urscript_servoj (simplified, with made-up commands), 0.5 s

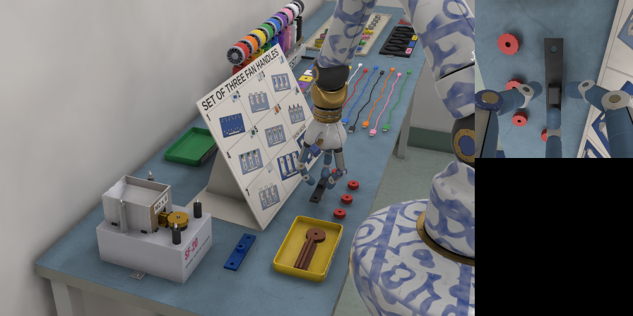R joints 39 40 -5 116 7 25 -19, 361 -279 55, -1 0 -100, 87 -49 -1, 31, tips 0 -24 147, 20 11 147, -20 11 147. Torso joints 589. Base. Camera 122 797 714, 33 -81 -49, -92 -38 0
servoj([0.6743, 0.6942, -0.0863, 2.0177, 0.1233, 0.4401, -0.3380])
rq_move(200)
set_thumb([0.000, -0.024, 0.147])
set_index([0.020, 0.011, 0.147])
set_middle([-0.020, 0.011, 0.147])
set_torso([0.589])
set_base([0.000, 0.000, 0.0000])

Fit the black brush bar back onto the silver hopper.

servoj([0.6736, 0.6979, -0.0871, 2.0177, 0.1274, 0.4351, -0.3329])
rq_move(218)
set_thumb([0.000, -0.018, 0.146])
set_index([0.016, 0.009, 0.147])
set_middle([-0.016, 0.009, 0.147])
